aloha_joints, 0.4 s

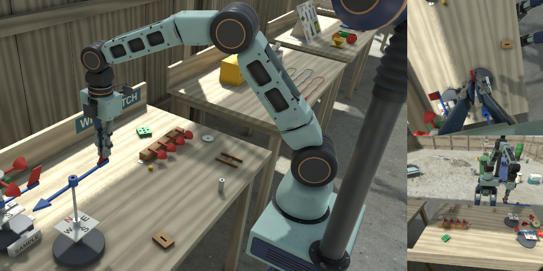R joints -18 34 -5 83 2 63 104, 570 138 290, 0 -1 -100, -100 2 0, 4. Torso joints 422. Base. Camera -87 819 919, 39 -76 -52, -86 -50 9
[-0.313, 0.593, -0.082, 1.442, 0.035, 1.107, 1.816, 0.03, 0.422, 0.000, 0.000, 0.000]

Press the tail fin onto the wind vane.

[-0.314, 0.607, -0.082, 1.456, 0.036, 1.078, 1.816, 0.00, 0.422, 0.000, 0.000, 0.000]
